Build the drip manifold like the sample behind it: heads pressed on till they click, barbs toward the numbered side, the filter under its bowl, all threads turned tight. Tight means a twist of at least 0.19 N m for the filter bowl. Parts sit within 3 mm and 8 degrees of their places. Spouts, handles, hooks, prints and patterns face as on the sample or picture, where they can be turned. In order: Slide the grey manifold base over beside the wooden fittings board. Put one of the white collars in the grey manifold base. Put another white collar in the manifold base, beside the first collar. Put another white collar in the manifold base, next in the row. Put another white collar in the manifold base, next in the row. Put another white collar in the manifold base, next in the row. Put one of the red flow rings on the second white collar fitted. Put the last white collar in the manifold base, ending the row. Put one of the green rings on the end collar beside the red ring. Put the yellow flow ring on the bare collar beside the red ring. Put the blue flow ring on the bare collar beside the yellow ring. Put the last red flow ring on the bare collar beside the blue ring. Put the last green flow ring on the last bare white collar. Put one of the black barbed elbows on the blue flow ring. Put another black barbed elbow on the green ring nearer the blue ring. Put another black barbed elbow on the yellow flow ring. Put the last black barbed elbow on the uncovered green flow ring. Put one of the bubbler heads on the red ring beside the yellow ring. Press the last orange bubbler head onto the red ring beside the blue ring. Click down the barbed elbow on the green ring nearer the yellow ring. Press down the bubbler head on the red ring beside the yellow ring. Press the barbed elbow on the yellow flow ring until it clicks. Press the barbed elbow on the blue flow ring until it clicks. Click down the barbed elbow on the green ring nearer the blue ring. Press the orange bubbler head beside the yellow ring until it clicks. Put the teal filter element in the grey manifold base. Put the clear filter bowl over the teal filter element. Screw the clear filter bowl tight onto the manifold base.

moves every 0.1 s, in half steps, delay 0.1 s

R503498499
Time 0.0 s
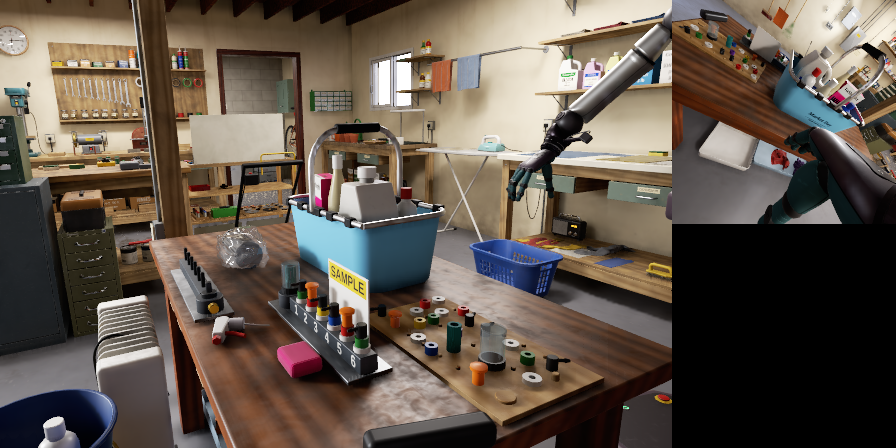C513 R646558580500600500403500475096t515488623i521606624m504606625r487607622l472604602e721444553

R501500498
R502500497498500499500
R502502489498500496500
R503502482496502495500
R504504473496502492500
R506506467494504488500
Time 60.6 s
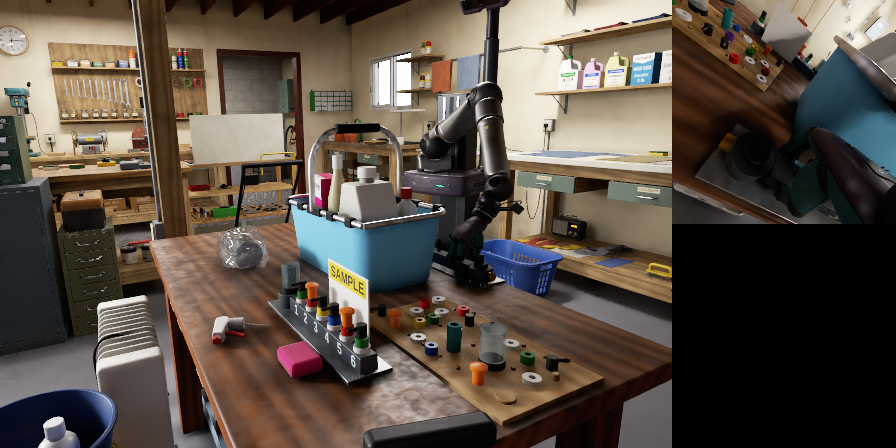C513 R589600549500600500408499461029t510526623i524569625m505570625r490544556l478542551e621485624

hold
hold
hold
hold
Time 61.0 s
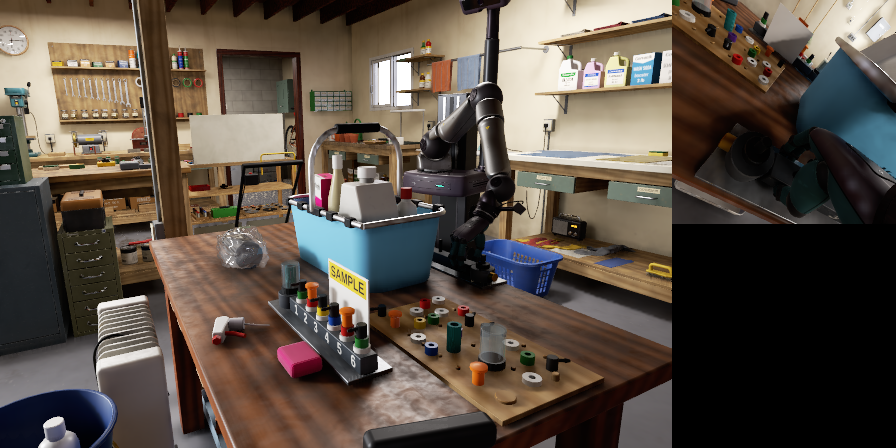C513 R590600548500600500408500461029t510526623i524569625m505570625r490543556l478542551e621486624

hold
hold
Rt512553467i496469487m500469484
hold
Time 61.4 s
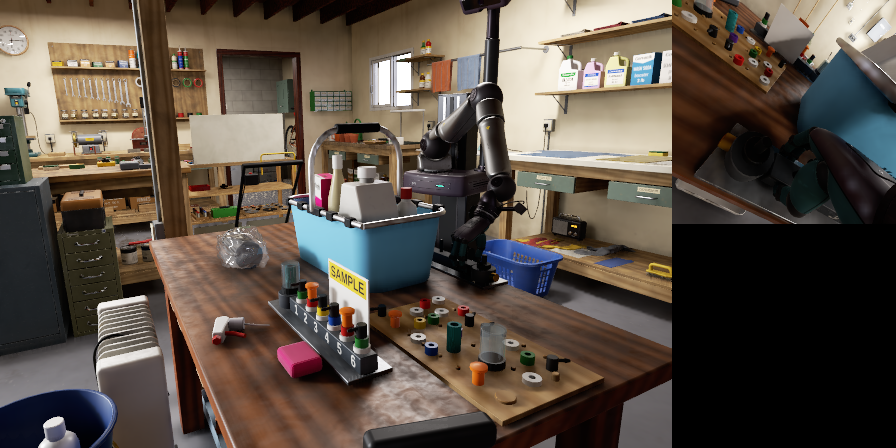C513 R590600548500600500408500460029t510526623i524569625m505570625r490543556l478542551e621486624

R501498503500500500500
B501503499
B503510498
B505518497
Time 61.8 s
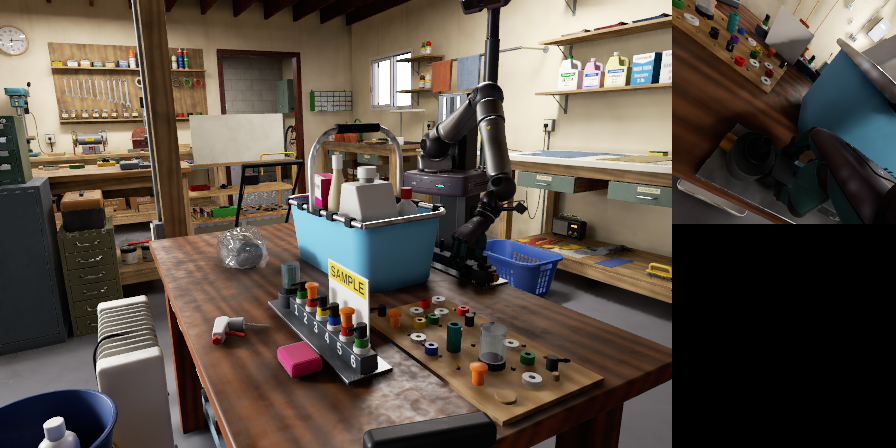C513 R591600547500600499408500460029t509526623i521569625m504570625r490543556l478542551e621486623

B507527495
B510535493
B512542493
B514548492
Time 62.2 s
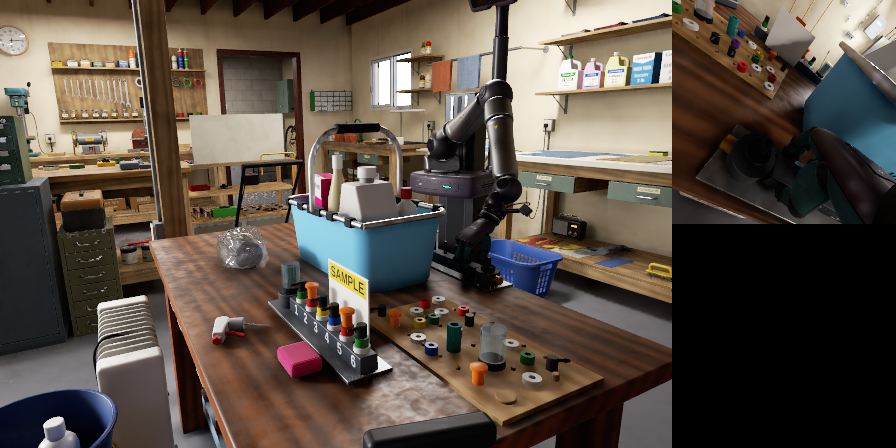C513 R591600542500600499407499463029t508525623i520568625m503570625r489544556l478542551e626485614

B515553491
B516556490
B517559489
B518562488
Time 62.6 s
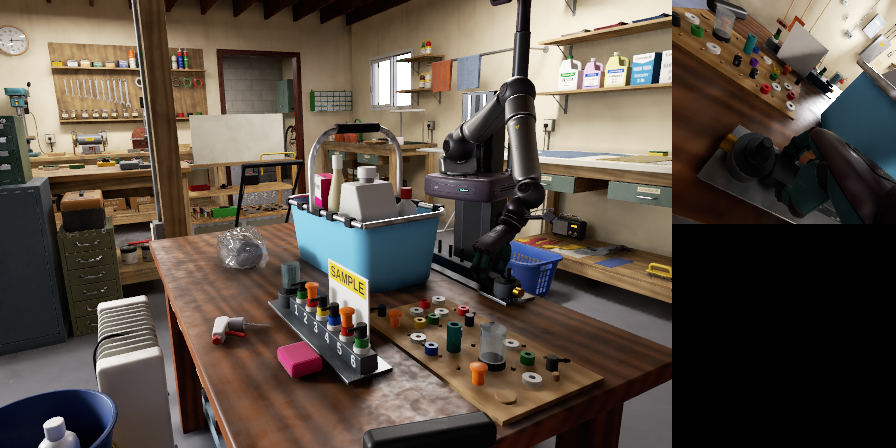C513 R598600518500600498406499467029t508526623i520569625m503570625r489544556l478542551e634485593

B518564488
B518563488
B518562488
B518560489
